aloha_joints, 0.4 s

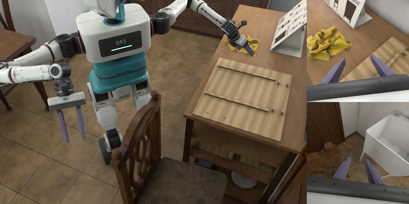R joints 99 70 -80 127 -114 84 64, 513 -309 1036, 66 -8 -75, -13 -99 0, 52. L joints 91 132 -105 110 45 -66 -86, 126 771 858, 1 62 -78, 98 16 14, 92. Torso joints 314. Base. Camera 1206 -239 1880, -64 24 -73, 37 93 -3
[1.581, 2.298, -1.827, 1.917, 0.791, -1.152, -1.497, 0.72, 1.722, 1.222, -1.403, 2.212, -1.998, 1.461, 1.116, 0.40, 0.314, 0.000, 0.000, 0.000]

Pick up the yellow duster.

[1.560, 2.313, -1.860, 1.699, 0.768, -1.085, -1.567, 0.72, 1.723, 1.221, -1.402, 2.211, -1.996, 1.463, 1.115, 0.40, 0.313, 0.000, 0.000, 0.000]
